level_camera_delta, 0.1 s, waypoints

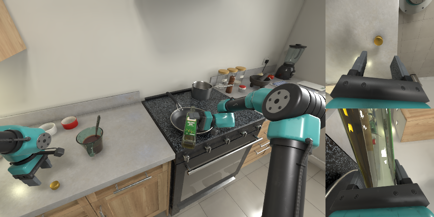R 150 461 582, -100 2 -1, -2 -100 -7, 62. L -474 502 307, 0 100 1, 9 1 -100, 60. Camera 601, 0 55 84, 100 0 0

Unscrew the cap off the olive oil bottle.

R499498500499500500490 L480465491500500500500
